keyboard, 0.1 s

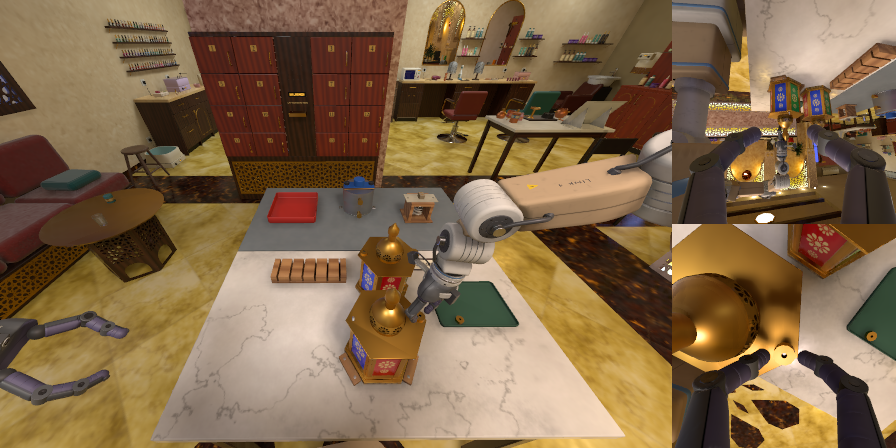R 204 499 282, -6 100 2, 87 5 48, 29, tips 0 -23 146, 0 22 147. L -366 386 149, 79 57 21, -26 0 97, 49, tips 0 33 146, 0 -32 147. Base. Camera 706, 0 63 78, 100 0 0

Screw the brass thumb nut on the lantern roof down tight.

R> f3 i1 q7 j1 x1
